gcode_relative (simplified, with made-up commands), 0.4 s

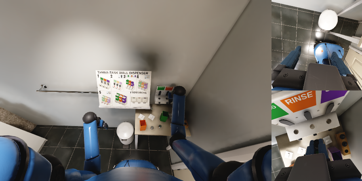R 620 -304 260, 39 -9 -92, -13 -99 4, 14. L 382 300 166, 10 0 -99, 0 -100 0, 94. Base. Camera 110 2 925, 68 2 -74, 3 -100 0

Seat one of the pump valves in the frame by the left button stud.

T1 G91 G1 X48.9 Y61.7 Z10.1 A1.8 B0.8 C6.2 S0.2
